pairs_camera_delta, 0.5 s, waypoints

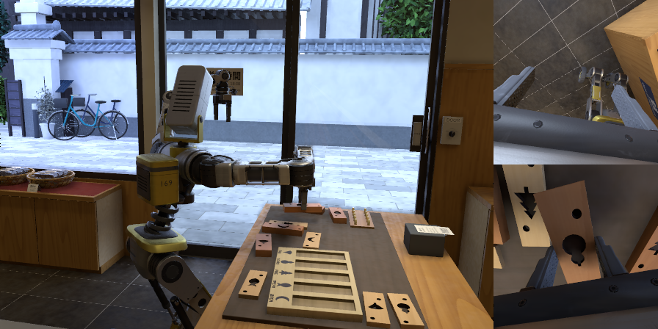R 223 162 1738, -1 98 19, -6 -19 98, 51. L -124 -230 2171, -2 98 19, 55 17 -82, 110. Base. Camera 1403, 2 -98 -19

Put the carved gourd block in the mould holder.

R: position x=-1 y=+13 z=-199 rotation rx=-2.3 ry=+5.2 rz=+0.2 grip=-10 | L: position x=+0 y=+0 z=+0 | base forward=+0 left=+0 turn_left=+0.0
